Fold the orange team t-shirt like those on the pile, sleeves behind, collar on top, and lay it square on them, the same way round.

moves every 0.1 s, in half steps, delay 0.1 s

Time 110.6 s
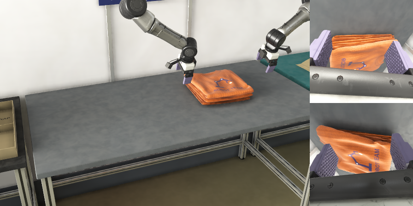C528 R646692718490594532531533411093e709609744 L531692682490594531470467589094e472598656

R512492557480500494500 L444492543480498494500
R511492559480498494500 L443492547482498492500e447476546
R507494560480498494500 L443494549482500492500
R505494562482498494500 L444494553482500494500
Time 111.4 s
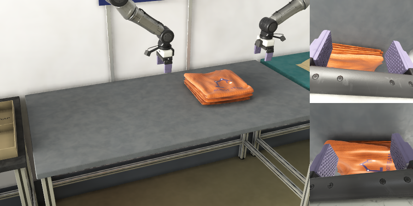C528 R649690743498600505534505406093e714601767 L508690703498600505466495594094e455589674

R499500531491498498500 L475500528491498498500
R501500522493500497500 L482500522493498497500
R501500512 L491500514
hold
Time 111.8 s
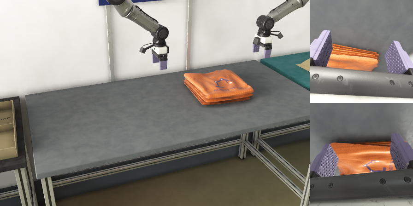C528 R649690748500600500535500406093e713599771 L504690708500600500465500594094e453588677

hold
hold
L500500500
hold
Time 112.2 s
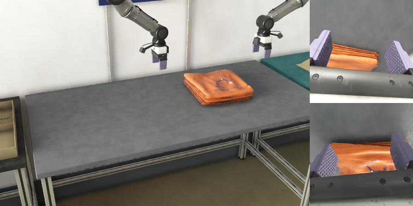C528 R649690748500600500535500406093e713599771 L504690708500600500465500594094e453588677

hold
hold
hold
hold
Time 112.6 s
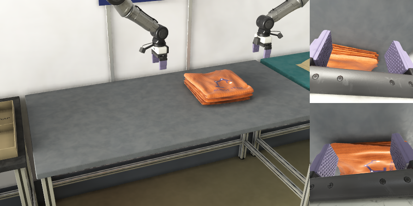C528 R649690748500600500535500406093e713599771 L504690708500600500465500594094e453588677

hold
hold
hold
hold
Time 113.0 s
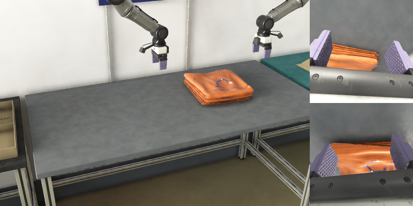C528 R649690748500600500535500406093e713599771 L504690708500600500465500594094e453588677

done
